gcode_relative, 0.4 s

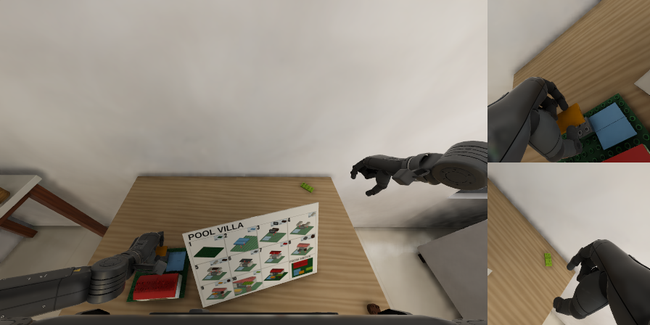R 368 -370 311, 0 1 -100, 97 26 0, 32, tips 15 15 125, 15 79 126, 6 44 75, -10 40 66, -22 39 59. L 234 301 82, 0 0 -100, -100 -6 0, 16, tips 17 -25 107, 17 -67 108, 6 -45 63, -10 -43 56, -22 -42 51. Base. Head 0 47. Camera 69 0 729, 68 0 -73, 0 -100 0

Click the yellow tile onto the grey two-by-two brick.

T1 G91 G1 X0.5 Y0.3 Z-0.1 A0.0 B0.0 C0.0 S31.5
T2 G91 G1 X-0.8 Y0.1 Z-37.6 A0.0 B0.0 C0.0 S0.8
